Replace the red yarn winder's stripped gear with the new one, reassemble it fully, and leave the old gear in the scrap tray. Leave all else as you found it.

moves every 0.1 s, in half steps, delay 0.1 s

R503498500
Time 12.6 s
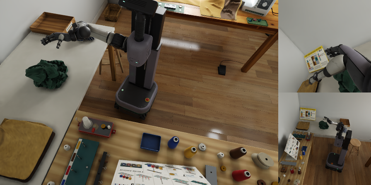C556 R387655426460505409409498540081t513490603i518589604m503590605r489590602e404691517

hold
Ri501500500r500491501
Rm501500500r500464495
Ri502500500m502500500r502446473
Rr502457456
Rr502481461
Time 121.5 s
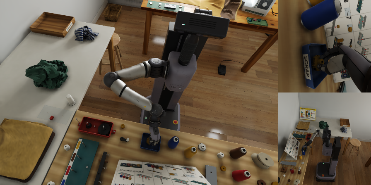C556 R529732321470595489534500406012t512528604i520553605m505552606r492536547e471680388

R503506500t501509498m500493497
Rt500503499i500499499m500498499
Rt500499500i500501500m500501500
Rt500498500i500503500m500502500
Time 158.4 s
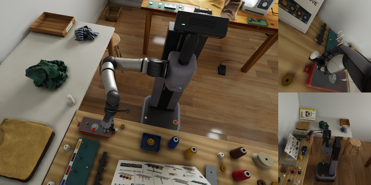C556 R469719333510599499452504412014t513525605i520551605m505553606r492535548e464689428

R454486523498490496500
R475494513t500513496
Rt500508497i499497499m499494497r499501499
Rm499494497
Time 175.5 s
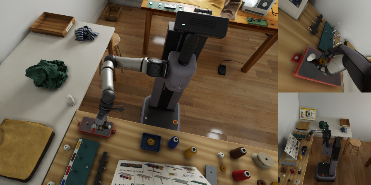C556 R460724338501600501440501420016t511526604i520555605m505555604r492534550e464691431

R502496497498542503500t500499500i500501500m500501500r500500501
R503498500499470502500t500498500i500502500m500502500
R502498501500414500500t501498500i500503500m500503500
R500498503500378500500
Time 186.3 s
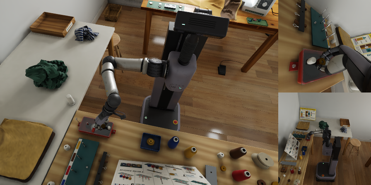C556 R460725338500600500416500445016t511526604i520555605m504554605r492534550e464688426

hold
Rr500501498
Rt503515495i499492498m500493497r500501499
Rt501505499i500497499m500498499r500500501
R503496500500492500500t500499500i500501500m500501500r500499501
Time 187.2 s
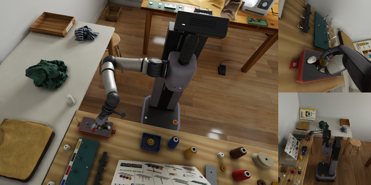C556 R460724338501600500433501426023t511523604i520558605m504558605r492534549e464689429

R499498502499364502500t501498500r500500501
R498498499499364502500m501501500r500500504
R498500499497362500500r500500504
R501498498497370500500t501504500i500496500m501496500r500500505
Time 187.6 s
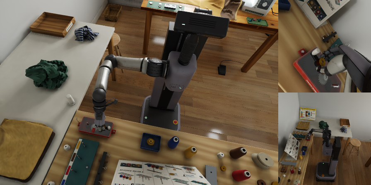C556 R459724338501600501507501400025t512521604i520558605m505559605r492534551e465692434

R502496497497408500500i500495500
R504496498497460500500m500495500
R504498501500530500500t501504499i499498499m500499499
R503500502500584500500t501514496i499495498m500496497r500500498
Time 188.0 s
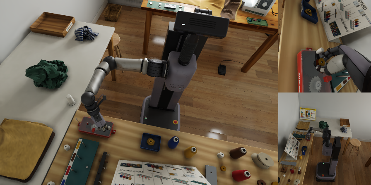C556 R459724338501600500552500415020t513522605i520555605m505555605r492534555e464689427

R503500502500620500500t502521492i498491497m500492496
R504498501499634502500t503520493r500500497
R506498499499636502500t504519493i498489497m499490497
R504496498499638502500r500500498
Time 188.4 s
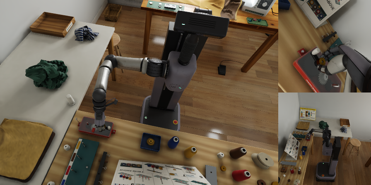C556 R459725338500600501487501401017t511526603i520555605m505555604r492534552e465692434

R504498498497638500500r500500498
R504498498497630500500t503514495i499491497m500493497
R504496498499592502500t501505499i500497499m500498499r500500501
R501496498500540503500t500499500i500501500m500501500
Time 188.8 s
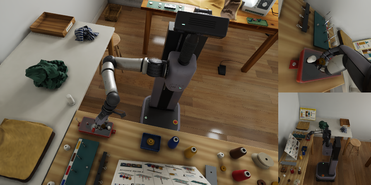C556 R460725338501600499420500440016t512525604i520555605m504554605r492534550e464689429

R503498500502470501500t500498500i500503500m500503500
R502498501503414500500
R502498501501380498500i500502500e510526563
R499498502500368500500t500499500m500501500
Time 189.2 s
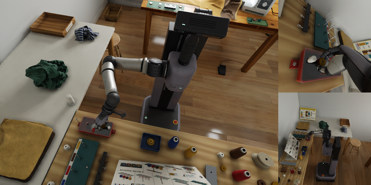C556 R460725338500600501433501426022t511523604i520558605m504558605r492534552e464689429

R500498500497364500500
R500498500497362500500
R498498499497362500500t501499500m501500500r500500501
R500496497497370500500t502502501i500497500m501497500r500500504
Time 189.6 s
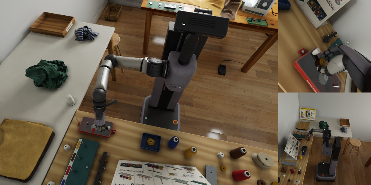C556 R460725338501600501507501400023t511522604i520558605m504558605r492534552e465692434

R501496498497408500500t501503501i500496500m501496500
R504496498497460500500i500496500m500496500
R504498501500530500500t501504499i500499500m500499500
R504500501500586500500t501511496i499496498m500497498r500500498
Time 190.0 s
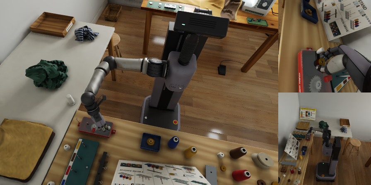C556 R459724338501600500552500415020t512523605i520555605m505555605r492534556e464688427

R504500501500620500500t502518494i499493498m500494497
R504498501499632502500t503520493i499491497m500492496r500500497
R506496499499636502500
R504496498499638502500t504520493i498489497m499490496r500500498
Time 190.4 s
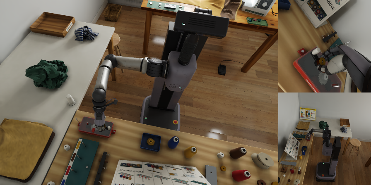C556 R459725338500600501487501401017t511526604i520555605m505555604r492534553e465692434

R504496498499638502500r500500498
R504496498499632502500t504515495i499492498m500492497
R502496497498592503500t501505498i500497499m501498499r500500501
R502496497498542503500t500499500i500501500m501501500
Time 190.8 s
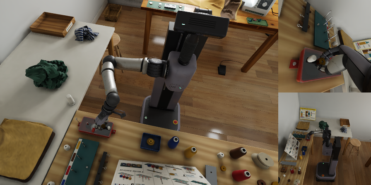C556 R460725338501600500420501440017t511526604i520555605m505555604r492534551e464689429

R503498500499470502500t500498500i500503500m500503500
R502498501500414500500
R502498501500378500500
R499498502500366500500
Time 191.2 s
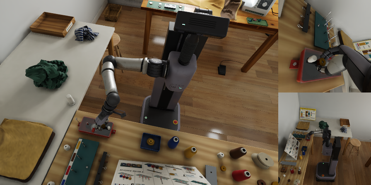C556 R460725338501600500433501426022t511523604i520558605m505558605r492534553e464689429

R500498500499364502500i500499500
R498498499499364502500
R498498499497364500500m500499500
R501498498497370500500t502502501i500497501m500497501r500500503
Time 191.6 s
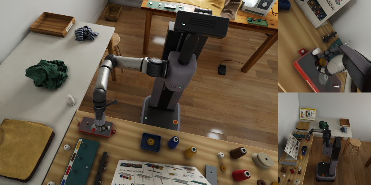C556 R459725338500600501507501400022t511523604i520557605m505558604r492534553e465692434

R502496497497408500500i500496501
R504496498497458500500t501499500m500496500
R504498501500530500500t501508498i499497499m500498499r499500500
R503500502500586500500t501517494i499494497m500495497r500500498
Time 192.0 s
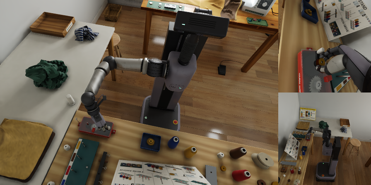C556 R459725338500600500552500415020t513522605i520555606m505555605r492534555e464689427

R503498502500620500500t502522492i498492496m500493496
R504498501500632500500t503521493i498491497m499492497r500500497
R504496498500636500500t503520493i498489497m499490496
R502496497499638502500m499489496r500500498
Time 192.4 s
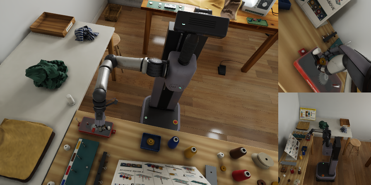C556 R460725339500600501487501401017t512526604i520555605m505556605r492534553e465692434

R502496497497638500500r500500498
R501496498496632502500r500500498
R501496498496594502500
R500496500499550502500r500501498
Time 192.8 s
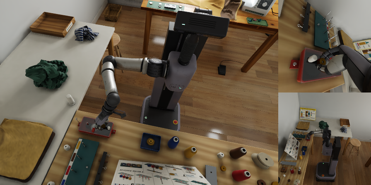C556 R460725338500600500420500440016t512526604i520554605m504555605r492534550e464689428

Rt502516494i499492497m500491497r500501498
Rt501513496i499493498m501493498
Rt501516495m500492497r500501498
Rt501513496i499494498m500494497r500501499
Rt500505499i500498499m500498499r500500501
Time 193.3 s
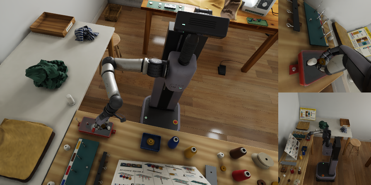C556 R460725338500600500413500451017t513525604i520554605m505555605r492535548e463687424

R500498500500492500500t500499500i500501500m500501500r500499501
R500498500500454500500t500498500i500502500m500502500
R502498501500410500500t500497500i500503500m499503500
R500498503500378500500
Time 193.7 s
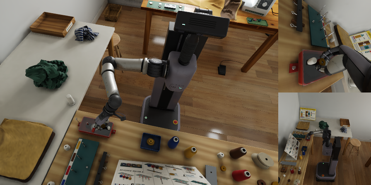C556 R460725338500600500421500439021t513522604i520556605m505557605r492534548e463687426

R500498503498366499500m500501500
R500498500497364500500
R501498498497364500500t500499500r500500501
R500498497497362500500i500501500r500499504
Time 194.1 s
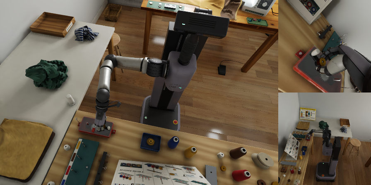C556 R460725338501600501487501401024t513521604i520558605m505558605r492534548e465692435

R500496497497370500500t500504500i500496500m501497500r500499507
R501496498497408500500m501496500
R503496500497460500500i500496500m500496500
R504498501499530502500t500504499i499499500m500499500
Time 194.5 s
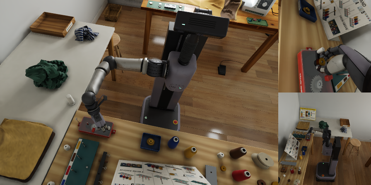C556 R459725338501600500552500414020t513523605i520555605m506556605r492533555e464689428

R504498501500584500500t501513496i499496498m500497498r500501498
R504498501500620500500t502521493i498491497m500493497r500500497
R503498500500632500500t502520493m499491496
R504496498499636502500t502520493i499490497m499489496r500500498
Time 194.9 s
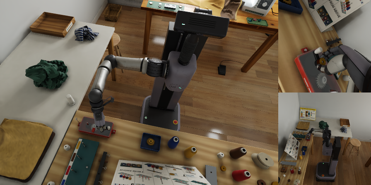C556 R459725338500600501507501400017t513526604i520555605m506556605r492534553e465692433

R502496497499638502500i499489497r500500498
R501496498497638500500r500500498
R501496498497632500500t501515495i499492498m500492497
R501496498496594502500t500505498i499498499m500497499r500500501
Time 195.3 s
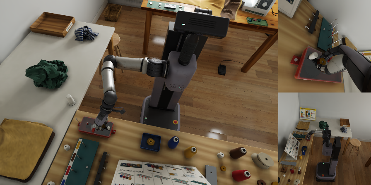C556 R460725338501600501433501426016t513526604i520554605m505556605r492534551e464690431

R500496500499542502500t500499500i500501500m500501500
R500498500500470500500t500498500i500503500m500502500
R502498501500414500500t501498500i500503500m500503500
R500498503500378500500e510526566
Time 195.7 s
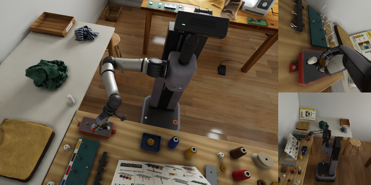C556 R460725338500600500421500439021t513523604i521556605m505557605r492534552e463688426

R499498502498366499500m499500500
R500498500498364499500m500499500
R500496497497364500500
R500496497497362500500t500499500
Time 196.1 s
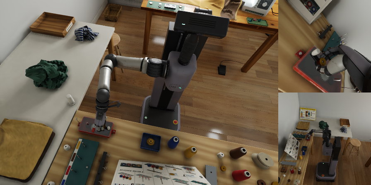C556 R460725338501600501487501401023t513523604i520558605m505558605r492534552e465691435

R500496497497370500500t500503500i500497500m501497500r500500504
R501496498496408499500i500496500m500496500
R503498500497458500500
R504498501499528502500t500506498i499499499m500498499r500501500
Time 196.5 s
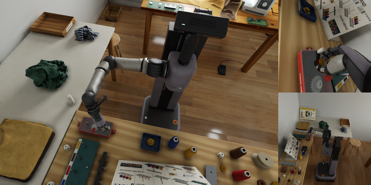C556 R459725338501600500552500414020t513523604i521555605m505556605r492534555e464689428

R503500502502586501500t501515495i499496498m500495497r500500497
R504498501500622500500t502521492i498492497m500492496
R503498500498634499500t502519493
R504496498497636500500i498491498m500490497r500500498
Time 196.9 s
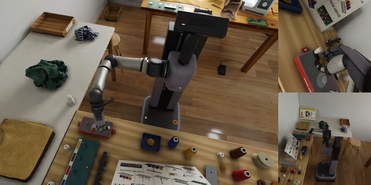C556 R459725338500600501507501400017t513526603i520555604m505556604r492534553e465691433

R504496498497638500500i499491498r500500498
R502498497499638502500m499489496r500500498
R501498498499630502500t501514496i499493498m499492497
R501496498499592502500t500505499i499498499m500497499r500500501
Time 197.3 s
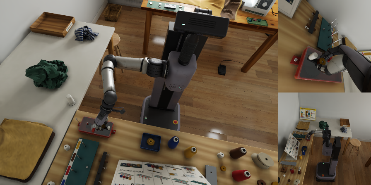C556 R460725338501600500432501426017t513526603i520555605m505556605r492534551e464690432

R501496498499542502500t500499500i499501500m501501500
R500498500500472500500t500499500i500503500m501503500
R502498501500416500500
R500498503500378500500m500501500
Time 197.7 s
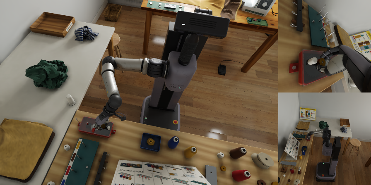C556 R460725338500600500421500439021t513523604i520557605m506558605r492534552e463687426

R499498502500366500500i500499500
R498498499498362499500t500500499i500499500
R500498497497364500500
R501498498497362500500
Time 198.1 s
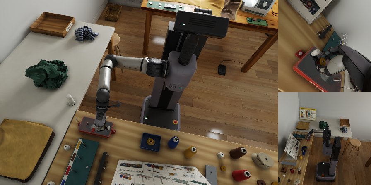C556 R460725338501600501487501401022t513524603i520557605m505558605r492534552e465691435

R501496498497370500500t500497501i500498500m500496500r500500504
R501496498497408500500t500497501i500497500
R501496498497460500500i500501500m500498500
R502498501500530500500t501507499i500498500m500498499r500501500
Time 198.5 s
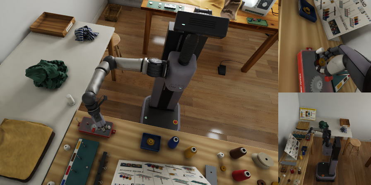C556 R459725338500600500552500414022t513521604i520556605m505556605r492534555e464689428

R503498502500584500500t501516496i499494498m500495497r500500497
R503498502500620500500t502521493i499491497m499492496
R504498501499632502500t502518494i499491497m499492497
R504498498499636502500t503518494i498489497m500490497r500500498
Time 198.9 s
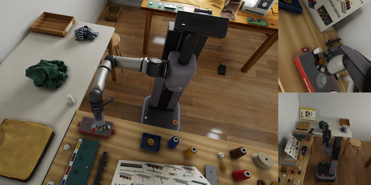C556 R459725338500600501507501400017t512526603i520556605m505555604r492534553e465691433

R504498498499638502500i498489497r500500498
R504498498497638500500t504517494r500500498
R504498498497632500500r500500498
R504496498499594502500
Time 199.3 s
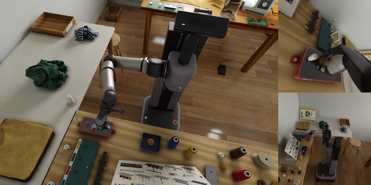C556 R459725338501600500432501426016t511526603i520555605m506554605r492534551e464690432

Rt505518494m499491496r500501498
hold
hold
Rr500501498
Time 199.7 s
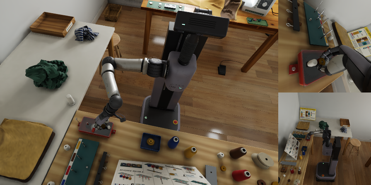C556 R460725338500600500413500451016t512525604i520555605m505554604r492535549e463687424

Rt504514496i499492498m500494498r500501499
Rt501505499i500497499m500498499r500500501
R503498500500492500500t500499500i500501500m500501500r500499501
R503498500500454500500t500498500i500502500m500502500
R503498500500410500500t500498500i500502500m500502500
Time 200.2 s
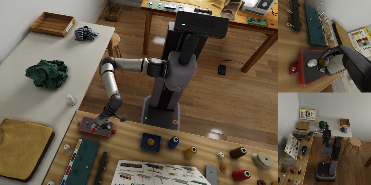C556 R460725338500600500414500448019t511524604i520556605m505555605r492535549e463687424

R502500501500378500500
R500500503500368500500e510520553
R499498502497364500500i500499500
R498498499497372500500t501503500i500497500m501501500r500499507
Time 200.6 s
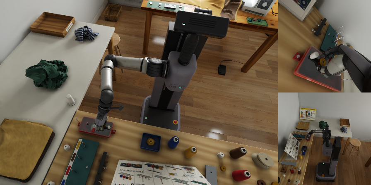C556 R460725338501600501467501406022t511522604i520558605m505557605r492535549e465691434

R500496497496408502500t501504500i500496500
R501498498497460500500i500496500
R503498500500530500500t500499500i500496500
R503500500502586501500t500503499i499499500m500499500
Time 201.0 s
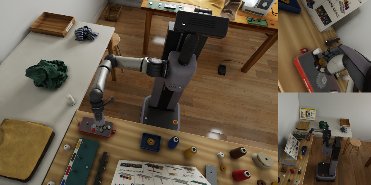C556 R459725338501600499514499401021t513523604i520555605m506558605r492533555e465691434

R504500501502620501500t501511497i499496499m499496499r500501498
R503498500499632502500t502518495i498492498m499492498r500500497
R501498498497636500500t502518494i498490496m499491497
R501496498497632500500i498489496m500491497r500500498
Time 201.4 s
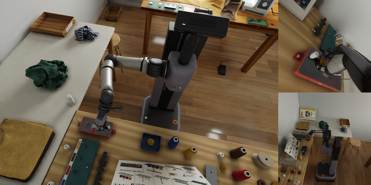C556 R460725338500600501449501414017t512526604i520555606m505557605r492534553e465691434

R501496498499594502500t502514496i498490497m500493498r500500498
R500496500499550502500t502511497i499492498m500494498r500500498
R499496502t503511497r500500498
Rt504514496r500500498
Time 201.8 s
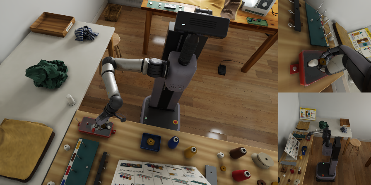C556 R460725338500600500413500450017t510526604i521554605m505556605r492534551e463687424

Rt505516495i498491497m500493497r500501498
R502498501t505518494i497490497m500492497r500501498
Rr500501498
hold
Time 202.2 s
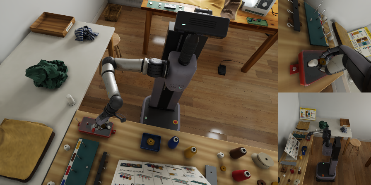C556 R460725338500600500413500451016t511526604i521554605m505556604r492535548e463687424

Rr500501499
Rt504515495i498491497m500494498
Rt502506498i499496499m500497499
R499498502t500499500i500501500m500501500r500499500
Rt500498500i500502500m500502500
R499496502t500497500i500503500m500503500
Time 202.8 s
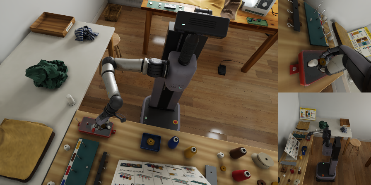C556 R460725338500600500413500451019t511524604i521555606m504557605r492535547e463687424

R502484501t500497500i500503500m500504500
R503470500t501497500i499503500m500502500r500500502
R495456506497500498500t501491500i499509499m500508500r500499505
R483448515495500496500i499507500m501506501r500500506
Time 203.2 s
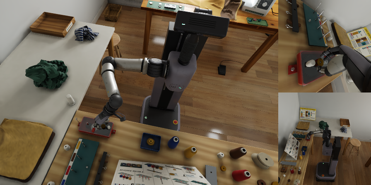C556 R460722338500600500413500451026t511521604i521559606m504560605r492535548e463687424

R462450533491500495500t501493500r500499505
R440456552488500493500r500500503
R419466569485500493500r500500502
R408476580483500492500
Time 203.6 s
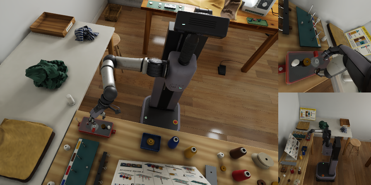C556 R452714344503600494413500451040t512513604i520566606m505566606r492534554e464689430

R402484584483500492500r500500501
R401490585485500491500
R398494586483500489500
R398498586483500489500
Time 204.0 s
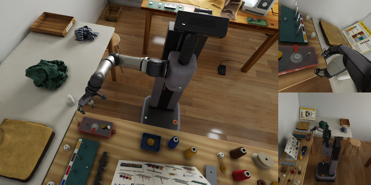C556 R435711358509598484413500451040t512513604i520566606m505566606r492534555e468697444

R398500586482502491500
R398502586483502492500
R400504584483502492500
R401504583483500492500
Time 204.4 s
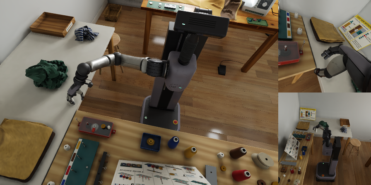C556 R418711373515595473413500451040t512513604i520566606m505566606r492534555e472702450

R411504576486500492500
R421504566488500493500
R441506550491500495500
R456508537492500497500
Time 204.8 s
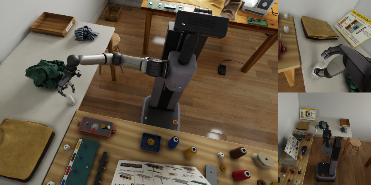C556 R402712386520592465413500451040t512513604i520566606m505566606r492534555e472702450

R474508523
hold
hold
hold
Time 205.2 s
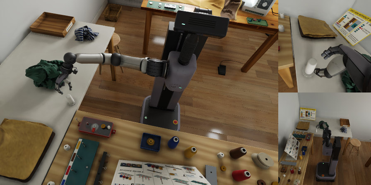C556 R398714390521590463413500451040t512513604i520566606m505566606r492534555e471701448

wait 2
R505508494
R507520488
R511534483500502500500
R512542479
